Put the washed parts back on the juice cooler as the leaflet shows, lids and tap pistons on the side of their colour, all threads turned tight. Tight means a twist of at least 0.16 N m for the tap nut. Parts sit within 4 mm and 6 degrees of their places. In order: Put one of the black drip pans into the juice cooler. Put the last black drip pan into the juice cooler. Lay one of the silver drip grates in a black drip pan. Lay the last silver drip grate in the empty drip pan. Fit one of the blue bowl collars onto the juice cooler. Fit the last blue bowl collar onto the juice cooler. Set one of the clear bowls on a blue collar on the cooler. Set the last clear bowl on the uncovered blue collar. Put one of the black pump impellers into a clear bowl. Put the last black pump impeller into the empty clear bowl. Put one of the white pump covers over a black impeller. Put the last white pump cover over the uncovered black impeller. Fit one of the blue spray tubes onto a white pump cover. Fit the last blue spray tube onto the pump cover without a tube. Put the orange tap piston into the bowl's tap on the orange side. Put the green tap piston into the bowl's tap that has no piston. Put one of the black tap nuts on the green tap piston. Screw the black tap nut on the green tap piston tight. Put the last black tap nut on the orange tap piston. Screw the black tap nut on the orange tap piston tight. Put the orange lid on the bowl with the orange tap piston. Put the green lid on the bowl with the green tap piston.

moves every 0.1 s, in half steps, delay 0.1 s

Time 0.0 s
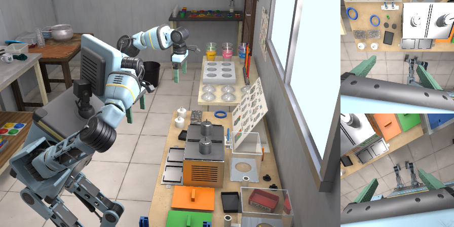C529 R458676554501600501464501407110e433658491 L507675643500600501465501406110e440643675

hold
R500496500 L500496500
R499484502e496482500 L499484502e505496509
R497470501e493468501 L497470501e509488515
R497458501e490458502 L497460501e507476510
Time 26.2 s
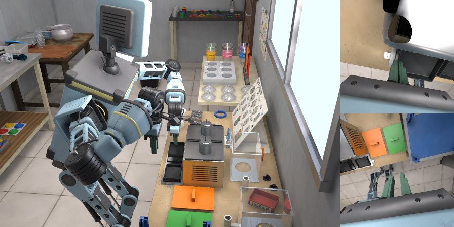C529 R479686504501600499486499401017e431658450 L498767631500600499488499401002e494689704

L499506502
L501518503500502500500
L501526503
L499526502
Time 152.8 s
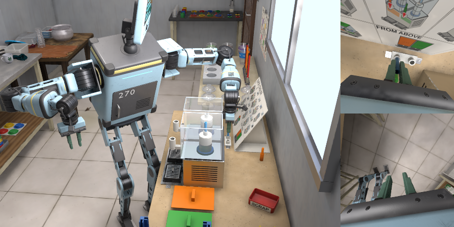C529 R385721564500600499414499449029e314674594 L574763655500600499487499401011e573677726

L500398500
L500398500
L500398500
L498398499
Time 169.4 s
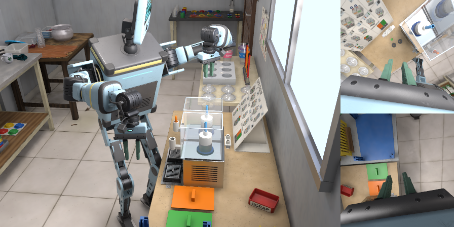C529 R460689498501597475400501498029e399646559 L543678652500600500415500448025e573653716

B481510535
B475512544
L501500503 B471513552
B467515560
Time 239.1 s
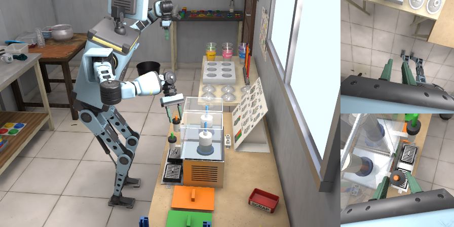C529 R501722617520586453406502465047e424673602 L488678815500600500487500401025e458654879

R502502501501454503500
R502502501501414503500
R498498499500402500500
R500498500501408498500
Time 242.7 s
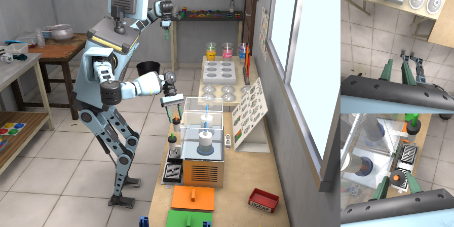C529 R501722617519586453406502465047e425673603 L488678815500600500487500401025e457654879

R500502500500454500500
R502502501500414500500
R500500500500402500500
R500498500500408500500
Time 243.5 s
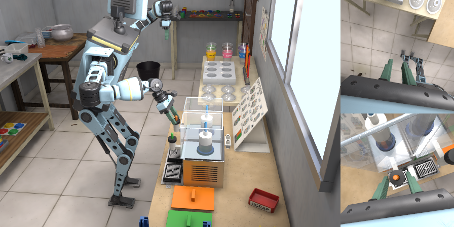C529 R501722618550586489478500402047e400672599 L488678815500600500487500401025e457654879

R500500500500430500500
R500500500500428500500
R499500502500428500500
R499500502500426500500
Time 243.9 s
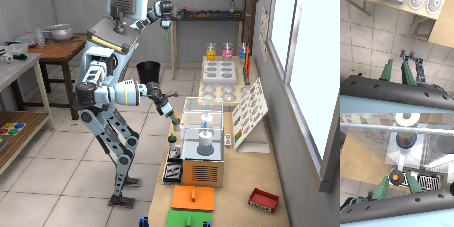C529 R501722618549586516532500405047e398672599 L488678815500600500487500401025e457654879

R501500503500422500500
R499500502500426500486
R499500502498454499500e531496499
R499500502498484499500
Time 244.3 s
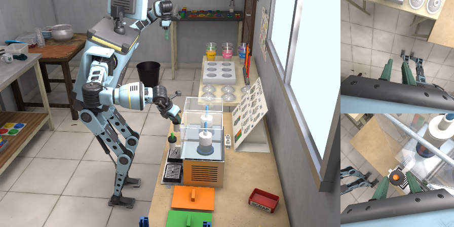C529 R501722618532586540578500437046e406673599 L488678815500600500487500401025e457654879

hold
R500500500500506500500
R500500500500534500500
R501500498500564500500
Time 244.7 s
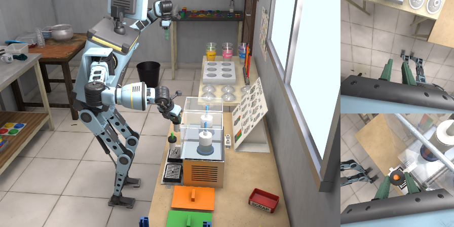C529 R501722618532586540579500438038e405672599 L488677815500600500487500401025e457654879

R499500497500574500500
R499500497500574500500
R500500500500572500500
R500500500500570500500
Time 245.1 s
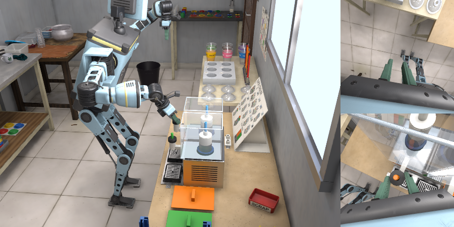C529 R501722618547586520541499409038e399672599 L488678815500600500487500401025e457654879

R500500500500570500500
R501500498500572500500
R501500498500572500500
R501502498500576500500
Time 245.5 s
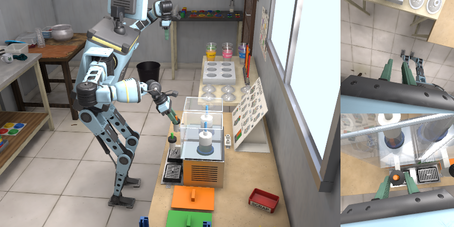C529 R501722618551586494488500401038e399672599 L488678815500600500487500401025e457654879

R501502498501584498500
R500502500501590498500e576498505
R501502498502596501500
R499500497502598501500
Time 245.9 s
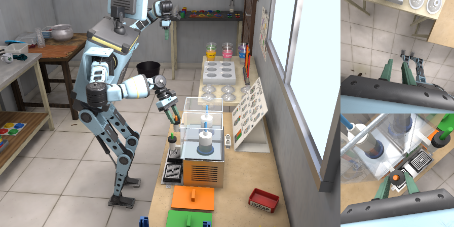C529 R501722617539585466432501426038e411673600 L488678815500600500487500401025e457654879

R500500500500564500500
hold
hold
hold
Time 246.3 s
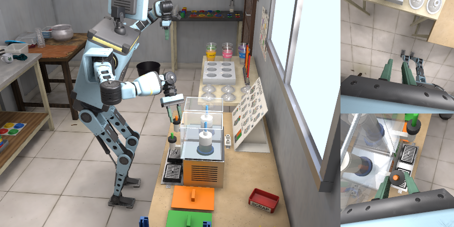C529 R501722617520586453406502465038e425673603 L488678815500600500487500401025e458654879

hold
R500500500500500500510
R500500500500500500509
hold
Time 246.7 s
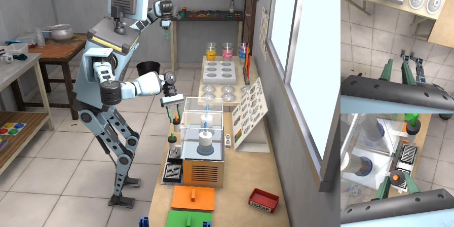C529 R501722617520586453407502464046e425673602 L488678815500600500487500401025e457654879

hold
R500500500500494500500
R500500500500456500500
R500502500500414500500
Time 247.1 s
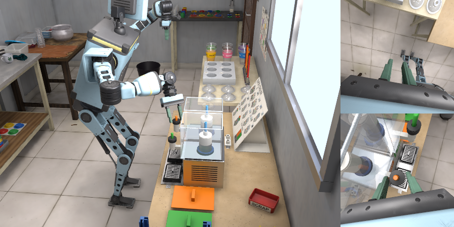C529 R501722617520586453407502463047e424673602 L488678815500600500487500401025e457654879

R500500500500402500500
R499500502500408500500
R501500503500414500500
R502500501500422500500
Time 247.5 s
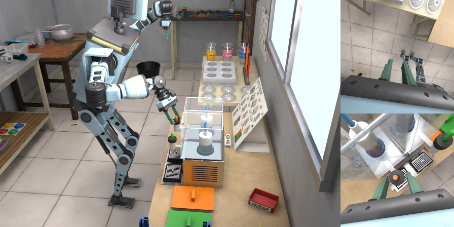C529 R501722617545586475450501413047e406673599 L488677815500600500487500401025e457654879

R502500501500426500500
R499500502500428500500
R500498500500430500500
R500500500500430500500
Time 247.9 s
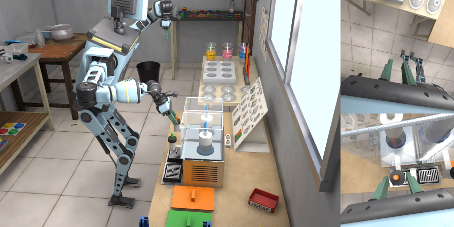C529 R501722618551586503506500400047e398673599 L488678815500600500487500401025e457654879

R499502502500428500500
R499500502500424500500
R501500503498422499500
R499500502498428499486e547496499
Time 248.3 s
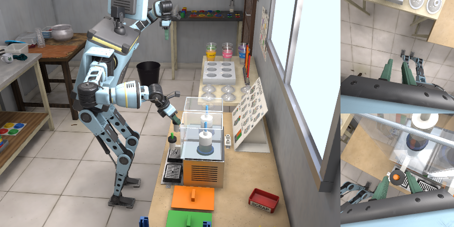C529 R501722618542586529557500418047e401673599 L488678815500600500487500401025e457654879

R499500502500454500500
hold
hold
R497500501500506500500
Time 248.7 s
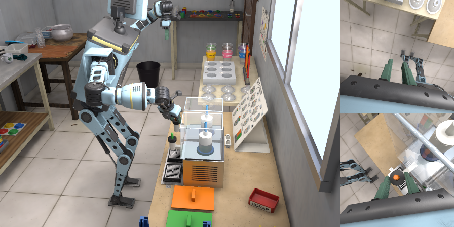C529 R501722618530586541582499442038e407673599 L488678815500600500487500401025e457654879

R498502499500532500500
R501502498500562500500
R499502497500576500500
R498502499500576500500
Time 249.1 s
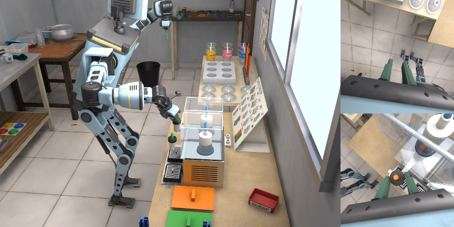C529 R501722618539586533565499424038e402672599 L488678815500600500487500401025e457654879

R500502500500572500500
R501502498500570500500
R501502498502570501500
R501502498502572501500
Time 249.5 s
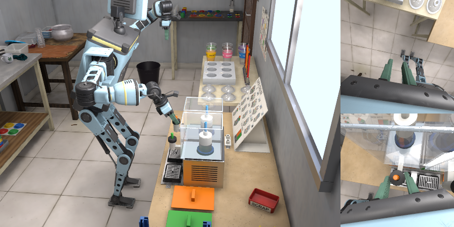C529 R501722618551586507515499401038e397672599 L488678815500600500487500401025e457654879

R500502500500572500500
R500502500500576500500
R501502498502582501500e563502502
R501502498502588501500
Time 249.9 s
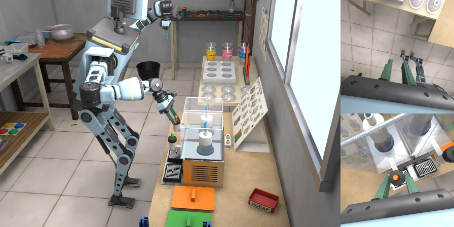C529 R501722617548585479460500408038e403673599 L488678815500600500487500401025e457654879

R501502498502598501500e595498513
R500502500500598500510
R502502501500562500509
hold
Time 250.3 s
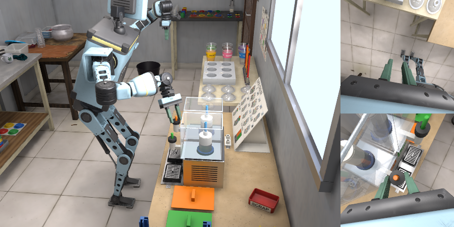C529 R501722617524586454410501456040e422673602 L488677815500600500487500401025e457654879

hold
R497500501500492500500
R502500501500454500500
R502500501500414500500
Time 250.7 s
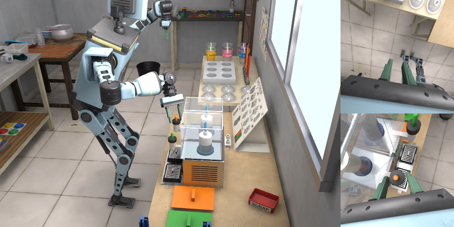C529 R501722617520586453407502463047e424673602 L488677815500600500487500401025e457654879

R500500500500404500500
R499500502501408498500
R501500503501414498500
R502498501500422500500
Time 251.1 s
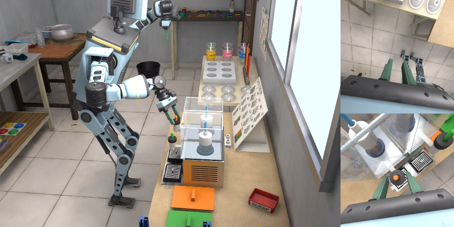C529 R501722617545586475450501413047e406673599 L488677815500600500487500401025e457654879

R502500501500426500500
R500500500500428500500
R500500500500430500500
R499500502500428500500
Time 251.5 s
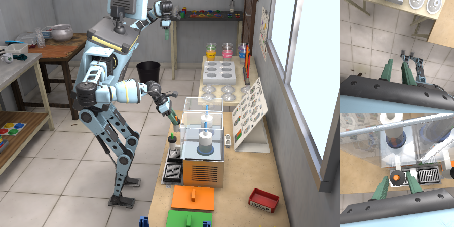C529 R501722618552586503505500400047e397672599 L488678815500600500487500401025e457654879

R499500502498428499500
R499500502498426499500
R499500502500422500500
R499500502500426500486
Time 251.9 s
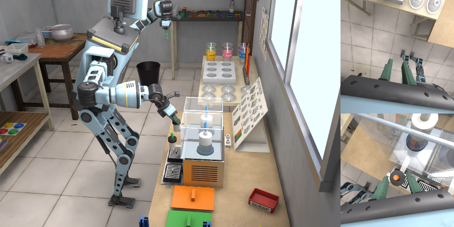C529 R501722618543586529557499418047e400673599 L488678815500600500487500401025e457654879

R501500503500454500500e533496499
hold
R500500500498498499500
R498500499498506499500
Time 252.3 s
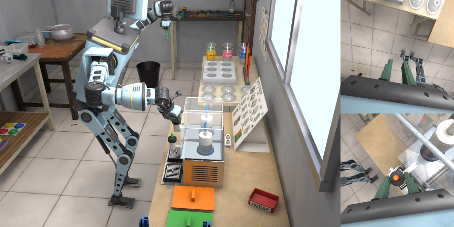C529 R501722618530586542582500442038e407672599 L488678815500600500487500401025e457654879

R500500500500534500494
R501500498500562500500
R499500497500574500500
R500500500500574500500
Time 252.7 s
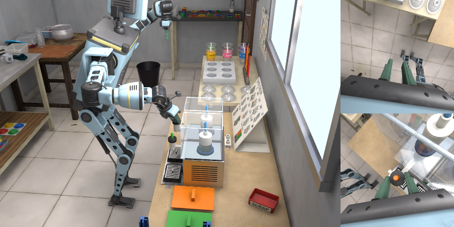C529 R501722618539586533565499424038e402672599 L488678815500600500487500401025e457654879

R500500500500572500500
R501500498500572500500
R501500498500570500500
R501500498500570500500
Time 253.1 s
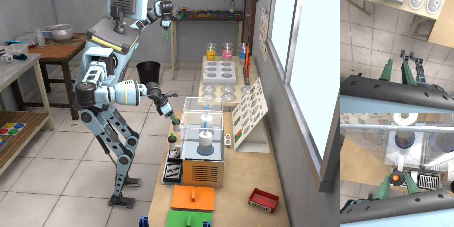C529 R501722618551586507515500401038e397672599 L488678815500600500487500401025e457654879

R500500500500572500500
R500502500502578501500
R501502498502582501500
R501502498500588500500e578500506
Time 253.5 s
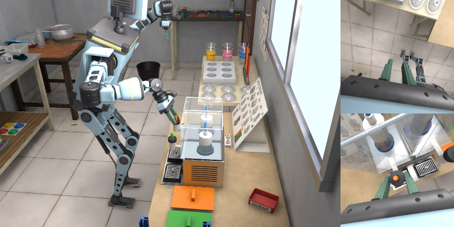C529 R501722618548585480460501408038e403673599 L488677815500600500487500401025e457654879

R501502498500598500500
R501502498500598500510e595496518
R500500500500564500509
R500500500
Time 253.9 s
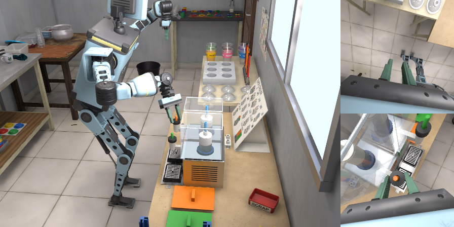C529 R501722617524586454410502456042e422673602 L488678815500600500487500401025e457654879

hold
R498502499502492501500
R500502500502454501500
R502500501500414500500
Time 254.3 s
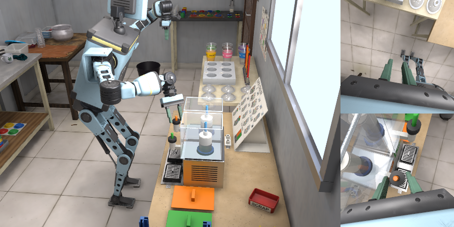C529 R501722617520586453407502463047e424673602 L488677815500600500487500401025e457654879

R500498500500404500500
R499500502500408500500
R501500503501414498500
R502500501501422498500
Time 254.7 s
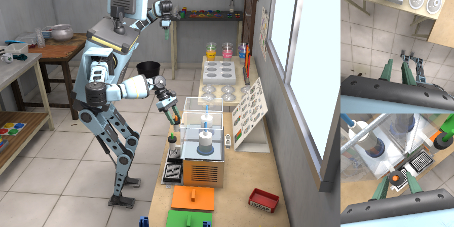C529 R501722617545586475450501413047e406673599 L488677815500600500487500401025e457654879

R500500500500426500500
R500500500500428500500
R500500500498430499500
R501500503498428499500
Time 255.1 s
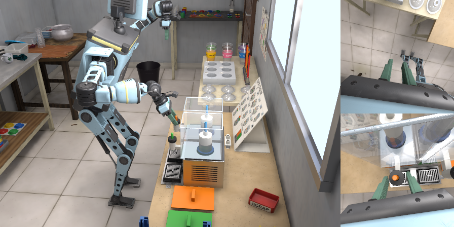C529 R501722618551586503505500400047e397672599 L488678815500600500487500401025e457654879

R499500502500428500500
R499500502500426500500
R499500502500422500500
R499500502500426500486
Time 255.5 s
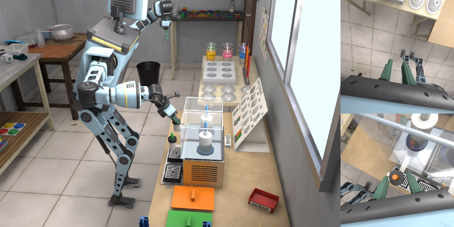C529 R501722618543586529557500418047e400673599 L488678815500600500487500401025e457654879

R499500502498454499500
R499500502498484499500
hold
R500500500500506500500
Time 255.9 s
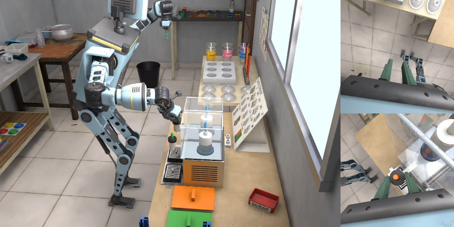C529 R501722618530586542582499442039e407673599 L488678815500600500487500401025e457654879

R500500500500534500494
R501502498498564499500
R501502498500574500500
R501500498500574500500
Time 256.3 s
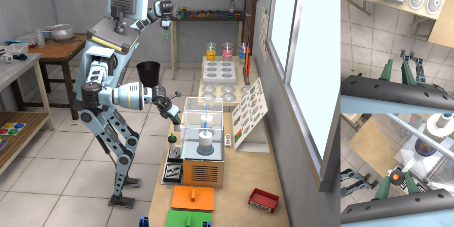C529 R501722618540586533565499424039e402673599 L488678815500600500487500401025e457654879

R500500500500572500500
R500500500500570500500
R501502498500570500500
R501502498500572500500
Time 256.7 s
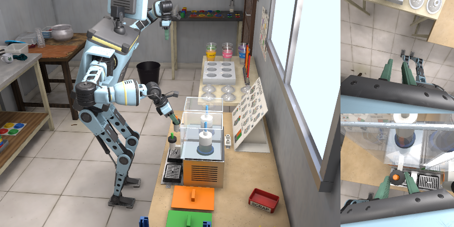C529 R501722618551586507515499401039e397672599 L488678815500600500487500401025e457654879

R500502500502572501500
R501502498502576501500e545502498
R501502498502582501500
R501502498502588501500e578498506
